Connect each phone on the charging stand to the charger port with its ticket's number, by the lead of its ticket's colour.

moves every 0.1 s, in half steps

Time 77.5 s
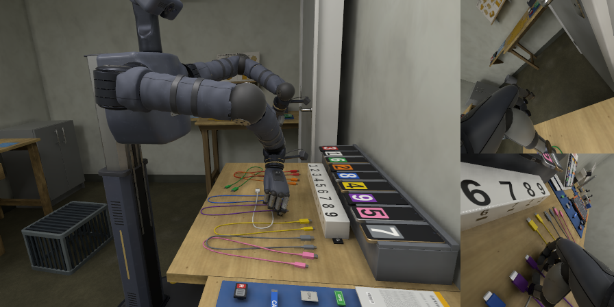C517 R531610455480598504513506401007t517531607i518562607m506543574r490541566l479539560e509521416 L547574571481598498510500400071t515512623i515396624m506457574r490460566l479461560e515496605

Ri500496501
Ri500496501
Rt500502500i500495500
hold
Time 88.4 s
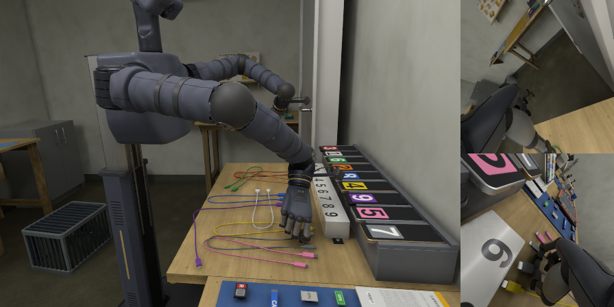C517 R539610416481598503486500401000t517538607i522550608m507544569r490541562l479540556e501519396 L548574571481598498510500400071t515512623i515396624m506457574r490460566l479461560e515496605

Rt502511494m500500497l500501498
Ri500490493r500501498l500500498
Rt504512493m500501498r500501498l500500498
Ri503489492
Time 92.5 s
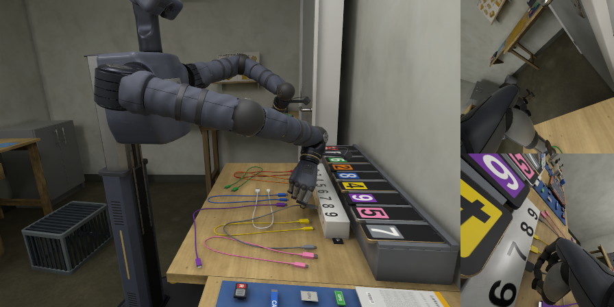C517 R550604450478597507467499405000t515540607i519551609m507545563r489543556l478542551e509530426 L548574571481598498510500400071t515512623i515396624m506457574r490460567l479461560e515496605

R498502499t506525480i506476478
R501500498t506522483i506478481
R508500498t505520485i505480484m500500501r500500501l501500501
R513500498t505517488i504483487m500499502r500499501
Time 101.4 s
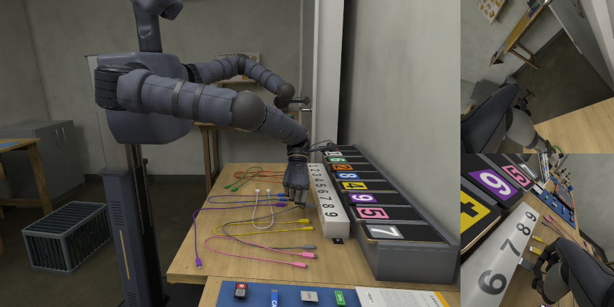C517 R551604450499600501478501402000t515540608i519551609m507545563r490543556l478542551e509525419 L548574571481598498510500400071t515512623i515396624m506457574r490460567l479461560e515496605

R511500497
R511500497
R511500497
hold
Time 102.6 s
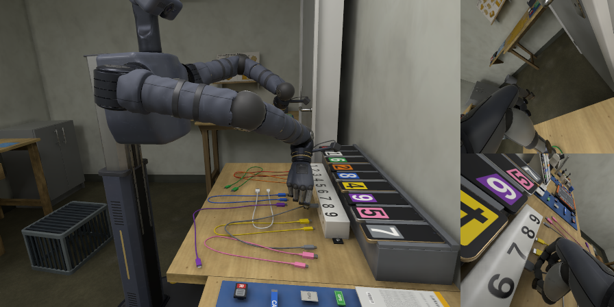C517 R553604449499600501478501402000t515540608i519551609m507545563r490543556l478542551e509526421 L547574571481598498510500400071t515512623i515396624m506457574r490460567l479461560e515496605

R503500499500500500500t507525480i506476478m499500501l500500501
R493502500499500502500t505513489i503488489m500498503r500499502l501498502
R492502502t503498497i500505497m500500506r500498507l501498505
R492500502t503492499i499511499m500499506r500498509l501498507
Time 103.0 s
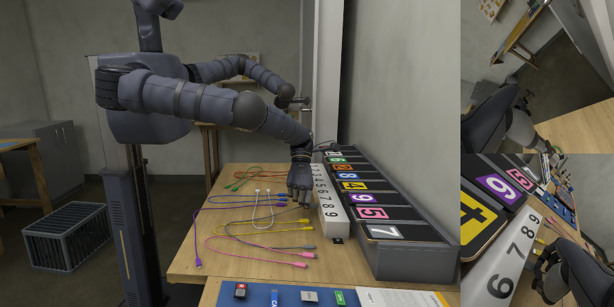C517 R553605449498600501478500402000t515540606i519552607m507544566r490541559l479540553e510526420 L548574571481598498510500400071t515512623i515396624m506457574r490460567l479461560e515496605

R492498502t503491501i498512500r500499506
R493496500t501495501i499506501m500500502r500499503l500500503
R496486500502498508500t500497500i500502500m500500505r500500502
R496474495502494515500m500499503r500500501l500500501
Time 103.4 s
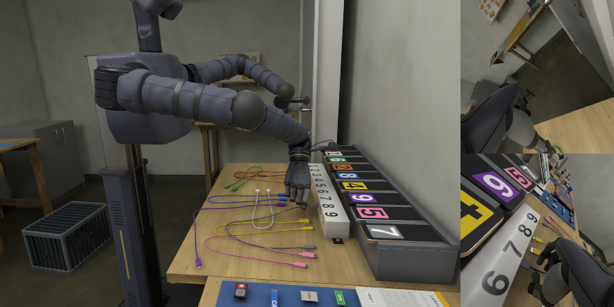C517 R551603450496600501479500402006t518532606i518562607m507543572r490540566l479539559e509525420 L548574571481598498510500400071t515512623i515396624m506457574r490460567l479461560e515496605

R487464483503488523500m500500503
R475460464503482523500
R462472442502482515500
R455486424500484507500
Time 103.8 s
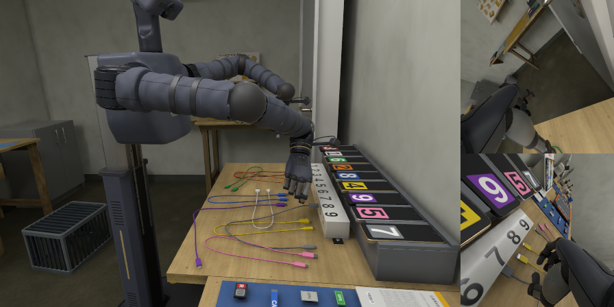C517 R545596442482598502490500401007t518531606i518563607m507543574r490540566l479539559e508519411 L548574571481598498510500400071t515512623i515396624m506457574r490460567l479461560e515496605

R454496421501484503500e473462421
R459500431500486500500e475460436
R473512456500490500500e483480462
R486522477499494502500e491502483
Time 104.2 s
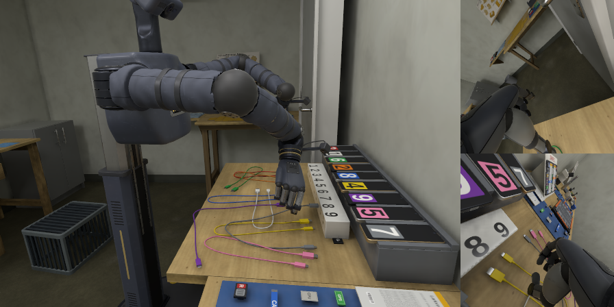C517 R537596429481598500499500400007t518531606i518563607m507543574r490540566l479539559e503513397 L548574571481598498510500400071t515512623i515396624m506457574r490460567l479461560e515496605

R496516491
R499506497
hold
hold
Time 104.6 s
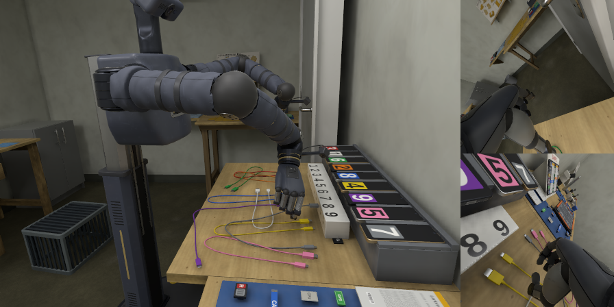C517 R536598427480598499501500400007t518531606i518563607m507543574r490540566l479539559e502514397 L548574571481598498510500400071t515512623i515396624m506457574r490460566l479461560e515497605

R512510500503492499500
R526520499507484500500
R534532497509480501500
R537540497510480499500
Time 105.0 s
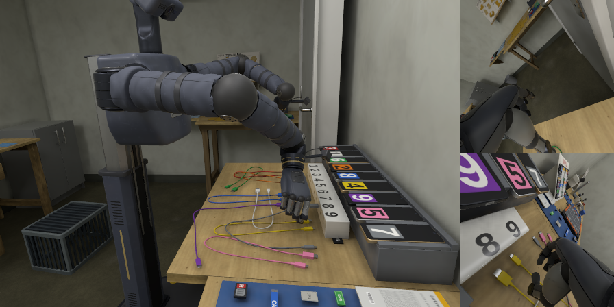C517 R541603427480598502511504401007t518531606i518563607m507543574r490540566l479539559e503516397 L548574571481598498510500400071t515512623i515396624m506457574r490460567l479461560e515497605

R524538498505486499500
R510528499503494499500
R502520501
R500516500
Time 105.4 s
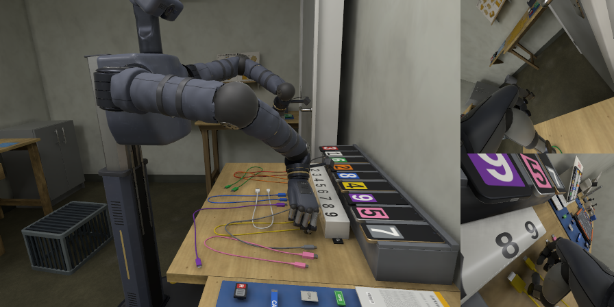C517 R544609426480598503518507402007t518531606i518563607m507543574r490540566l479539559e503520399 L548574571481598498510500400071t515512623i515396624m506457574r490460567l479461560e515497605

R498510499
hold
Ri499501501
R500502500t500504500i500497501
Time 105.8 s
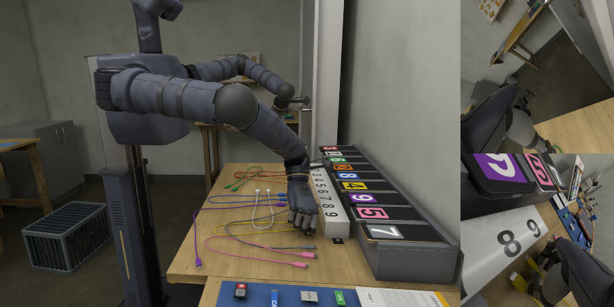C517 R544610426480598503518507402007t518531606i518562607m507543574r490540566l479539559e503520399 L548574571481598498510500400071t515512623i515396624m506457574r490460567l479461560e515497605

Rt500505500
Ri501496501
Ri501496501
R499502502t500502500i500496501
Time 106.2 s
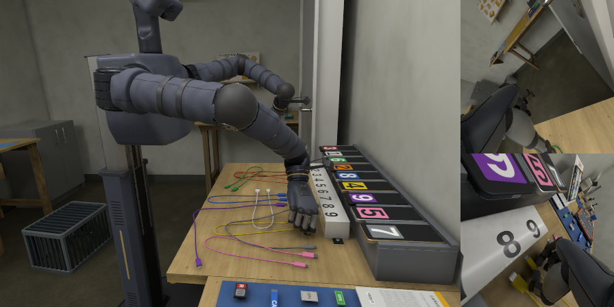C517 R544610426480598503517507402000t518536606i519558607m507543574r490540566l479539559e503520399 L547574571481598498510500400071t515512623i515396624m506457574r490460567l479461560e515497605

Ri500496501
Rt500502500i499500500
Rt501503497i501496497m500500499
Rt502513491i503487491m500500497r500500497l500501498
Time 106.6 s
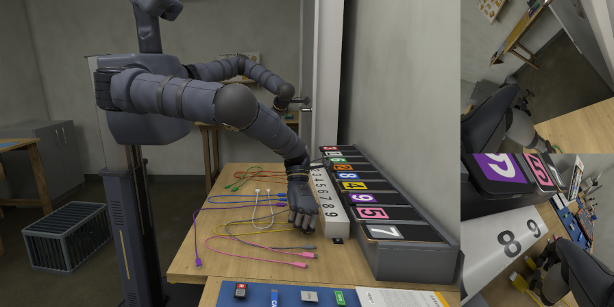C517 R544610426480598503517507402000t518537606i519556607m507543574r490540566l479539559e503520399 L548574571481598498510500400071t515512623i515396624m506457574r490460567l479461560e515497605

Rt503521485i505479485l501500497
Rt503522485i505480486m500500497r500500497l501500497
Rt502518488i504483489m500500497r500500497l501501498
Rt502515491i503486491m500500497r500500497l501500498
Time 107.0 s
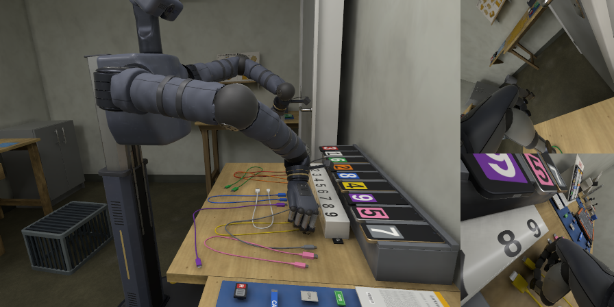C517 R544610426480598503517507402000t518539606i519553607m507543570r490540562l479540556e503520399 L548574571481598498510500400071t515512623i515396624m506457574r490460567l479461560e515497605

Rm500500497r500500497l500500498
Rt502517488i504484489m500500497r500500497l500500498
Rt502519486i504482487m500500497l500500498
Rt503522484i505480485m500500497r500501498l500501498
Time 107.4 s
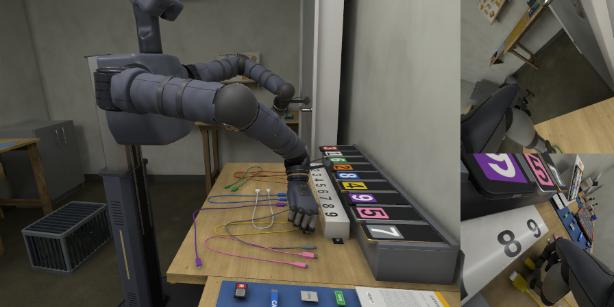C517 R544610426480598503517507402000t518539606i519553607m507544566r490540559l479540553e503520399 L548574571481598498510500400071t515512623i515396624m506457574r490460567l479461560e515497605

Rt503524481i505479482m500500497
Rm500501498r500501498l500501499
Rt504526480i506476481r499501499l500501499
Rm500501499r499501499
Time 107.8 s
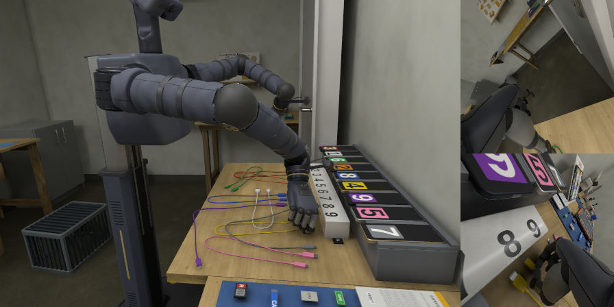C517 R544610426480598503517507402000t518539606i519553608m507544563r490541557l478541551e503520399 L548574571481598498510500400071t515512623i515396624m506457574r490460567l479461560e515497605

R498498499
R498484499496502500500
R499468495489508498500t504526480r500502499
R492466481489518498500t503523484i505479484m500501499r500501499l500501499
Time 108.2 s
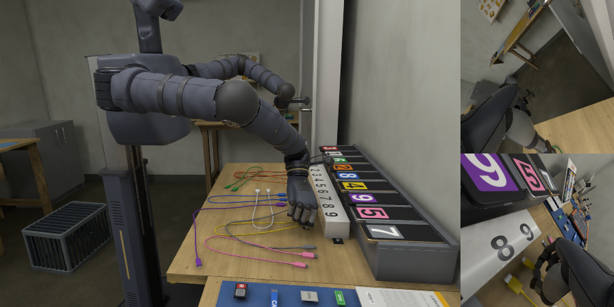C517 R544606425481598500513502401000t518539607i519553608m507545562r490543556l478542551e503518399 L548574571481598498510500400071t515512623i515396624m506457574r490460567l479461560e515497605

R487474464493530500500t502519487i504482487m500501498r500501498l500501498
R486492454497536501500t501515491i503486491r500501498
R486510454500536500500t502515490i503486490m499500500r500501499
R490528471500526500500r500501501l500500501
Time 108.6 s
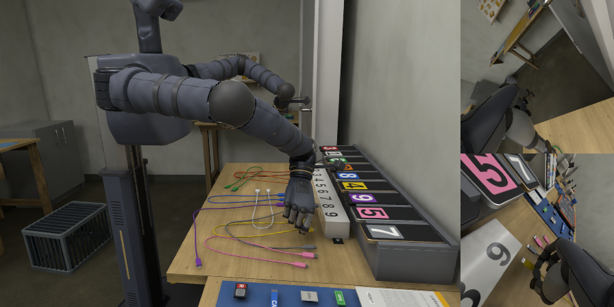C517 R541605416481598503488500401000t518539608i519552609m506546561r490543554l478543549e501518395 L548574571481598498510500400071t515512623i515396624m506457574r490460566l479461560e515497605

R496534488498514499500
R498524499
hold
hold
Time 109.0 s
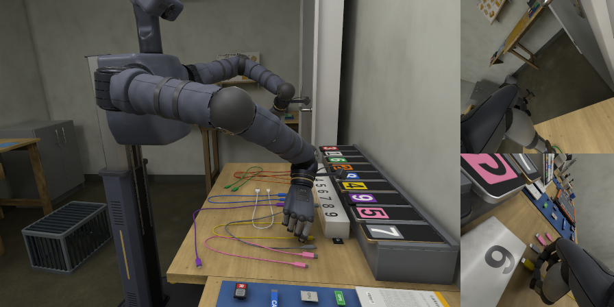C517 R541609416482598502484500401000t518539608i519552609m506546561r490544556l478543551e501521395 L548574571481598498510500400071t515512623i515396624m506457574r490460567l479461560e515497605

Rm501499501r500499500l501499500
hold
R500498500502500501500t501510493i502492493m500499504r500499502l500499501
R500496500t500500498i500503497m500498507r500499504l500499504
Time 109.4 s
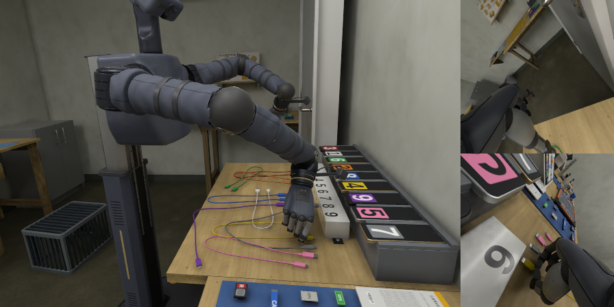C517 R541609416481598503484500401000t518539607i519553608m507544564r490543557l478541551e501521395 L548574571481598498510500400071t515512623i515396624m506457574r490460567l479461560e515497605

R498486499t500493499i499510499m500500507r500497507l501498507
R496476500t500490501i499511500m500500505r500498507l501499504
R487464502t500492501r500499505
R480456502t500497500m500500504l500500502
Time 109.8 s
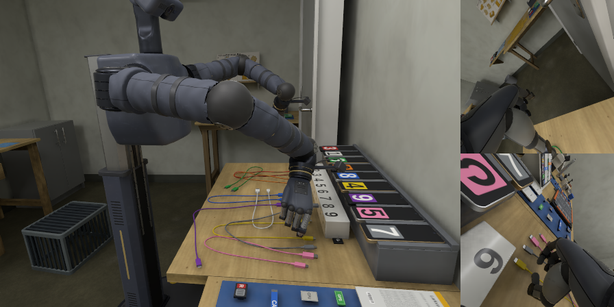C517 R539604416481598503484500401008t518530607i518563607m507544570r490540564l479540556e500518393 L548574571481598498510500400071t515512623i515396624m506457574r490460567l479461560e515497605

R479462504i500500501r500500502
R482474503i500499500
R489488503501500503500l500500501
R496496500
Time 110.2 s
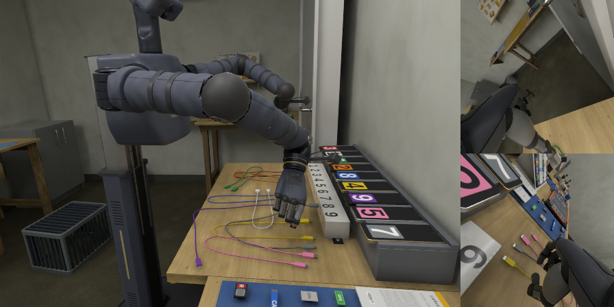C517 R536598417481598503484500401009t518530607i518563608m507544574r490540566l478540559e499515390 L548574571481598498510500400071t515512623i515396624m506457574r490460567l479461560e515497605

hold
R500500500l501499501
R501500503
R497498517500498500500
R493496535
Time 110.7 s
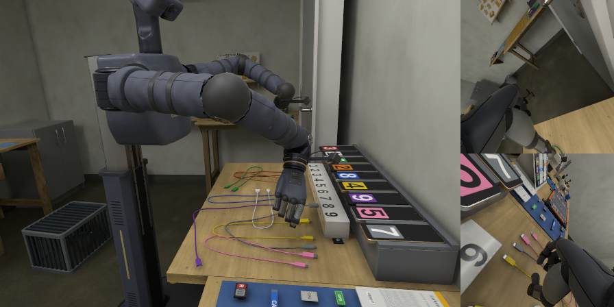C517 R535598417480598503484500401008t518530607i518563608m507544574r490540566l479539560e499515391 L548574571481598498510500400071t515512623i515396624m506457574r490460567l479461560e515497605

R487496560498496499500
R483494583498494499500
R480492600500494500500e536486568
R478492610500494500500e537482578
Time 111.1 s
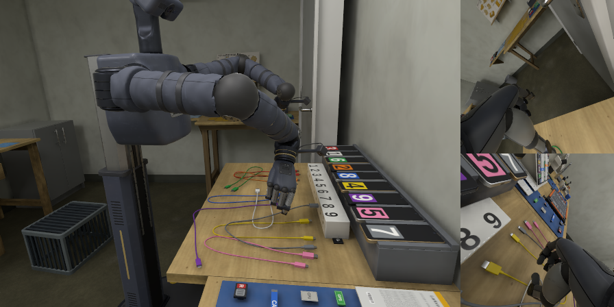C517 R533597432481598502488500401008t518530607i518563608m507544574r490540566l479539560e504514401 L548574571481598498510500400071t515512623i515396624m506457574r490460567l479461560e515496605

R479492613500494500500
R476494609500494500500
R481492594500494500500
R484498574502494501500
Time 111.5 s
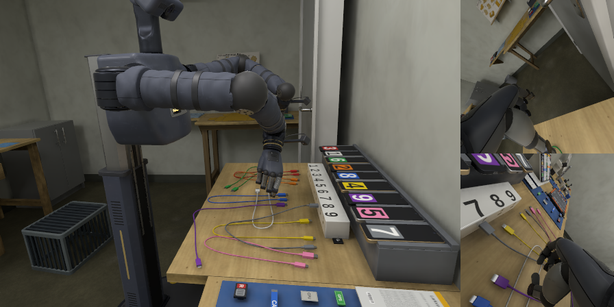C517 R528595458481598500493499400008t518530607i518563608m507544574r490540566l479539560e510515418 L548574571481598498510500400071t515512623i515396624m506457574r490460567l479461560e515496605

R490510548
R495520525501498498500e500528519
R499516509
hold
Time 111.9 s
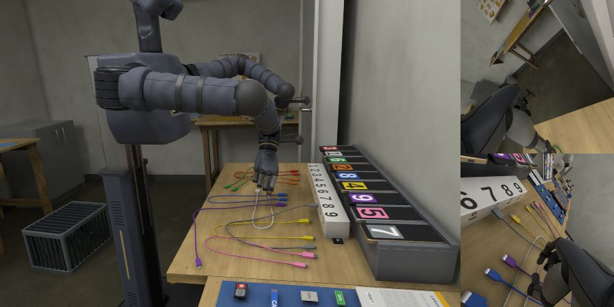C517 R526598465481598501495500400008t518530607i518563608m507544574r490540566l479539560e511519423 L548574571481598498510500400071t515512623i515396624m506457574r490460567l479461560e515496605

hold
R498500499
R500502500
R510510499e497520501
R518522497501500503500e495536501
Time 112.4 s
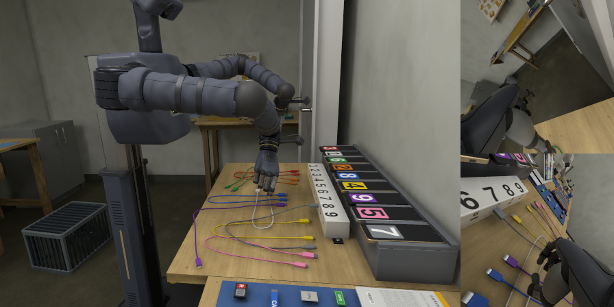C517 R527599465482598501495500400008t518530607i518563608m507544574r490540566l479539560e511521423 L548574571481598498510500400071t515512623i515396624m506457574r490460567l479461560e515496605

R521536496e492546505
R520544498e490552508
R513536498e490544506
R505522499e492530502
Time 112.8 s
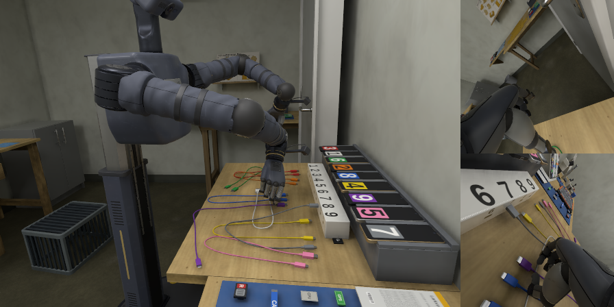C517 R531607465480598501495500400008t518530607i518563608m507544574r490540566l479539560e509531424 L548574571481598498510500400071t515512623i515396624m506457574r490460567l479461560e515496605

R500516500e495522501
R500514500e495520501
R500508500
hold
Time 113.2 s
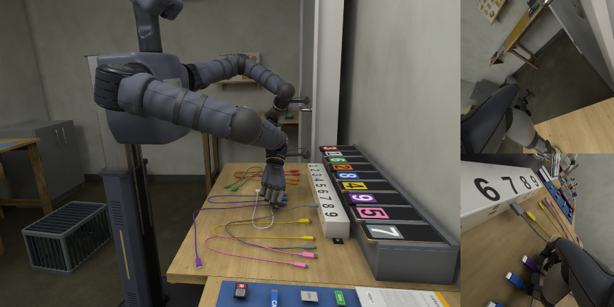C517 R531610465480598501495500400008t518530607i518563608m507544574r490540566l479539560e508535424 L548574571481598498510500400071t515512623i515396624m506457574r490460567l479461560e515496605

hold
Rt500504500i500496500
Rt499505500
Ri501495500
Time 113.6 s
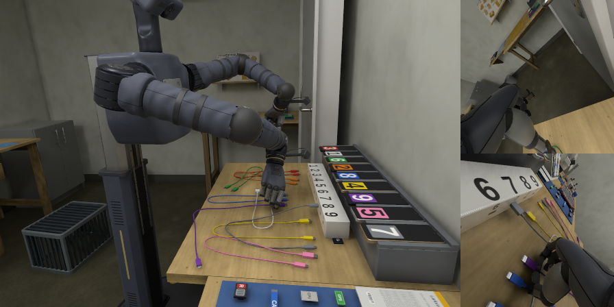C517 R531610465480598501495500400004t518533607i518561608m507544574r490540566l479539560e508535424 L548574571481598498510500400071t515512623i515396624m506457574r490460567l479461560e515496605

Ri501495500
Ri500495500
Rt500502499i500495500
Rt501503500i501495500
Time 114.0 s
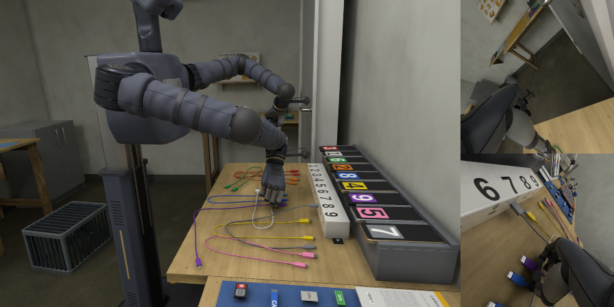C517 R531610465480598501495500400000t517536606i519555608m507544574r490540566l479539560e508535424 L548574571481598498510500400071t515512623i515396624m506457574r490460567l479461560e515496605

Rt501503500i501495500
Rt501503500i501495499
Rt501504497i501495497r500500499l500500499
Rm500500499r500500498l500501498
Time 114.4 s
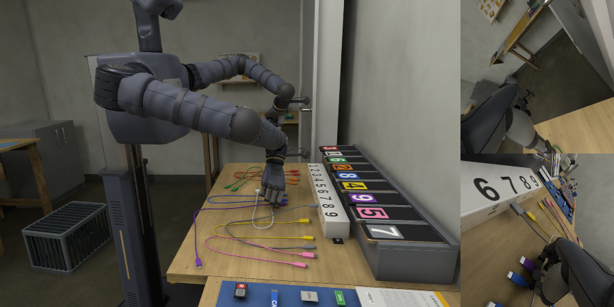C517 R531610465480598501495500400000t518537607i520551608m507544574r490540566l479539560e508535424 L548574571481598498510500400071t515512623i515396624m506457574r490460567l479461560e515496605

Rt500504498i500495497m500500498
Rt500505498i500495497r500501498
Rt501506498m500500498l500500499
Rt501506497i501494496r500501498
Rt501507497m500500498l500500499
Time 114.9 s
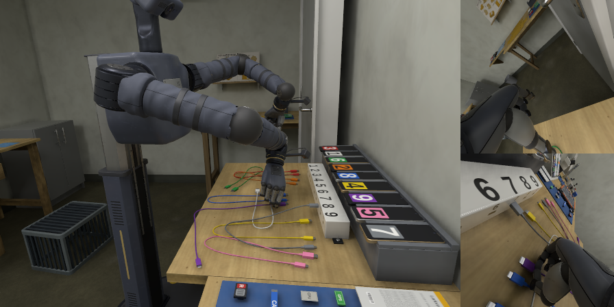C517 R531610465480598501495500400000t517537606i519551608m507544571r490541563l479540557e508535424 L548574571481598498510500400071t515512623i515396624m506457574r490460567l479461560e515496605

Rt501508496i502493495l500500499
hold
Rt501509495i502492494r500500499
hold
Rt501510495i502490494m500500499l500500499
hold
Rt502511494i503489493r500500499
